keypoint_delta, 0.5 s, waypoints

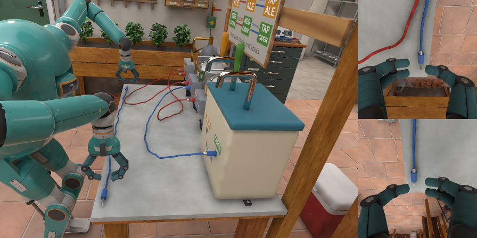R -178 538 543, 4 98 -19, 98 0 19, 28, tips 0 -23 129, 12 22 130, -12 22 131. L -263 536 1353, 0 98 21, -100 1 -3, 28, tips 0 23 129, 12 -22 130, -12 -22 130. Base. Camera 1359, 4 49 87, 100 -8 0

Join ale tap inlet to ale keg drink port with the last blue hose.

R496516497492499501493500494t500500500i500500500m500500500 L490519506493501497501501505t500500500i500500500m500500500 B500500500
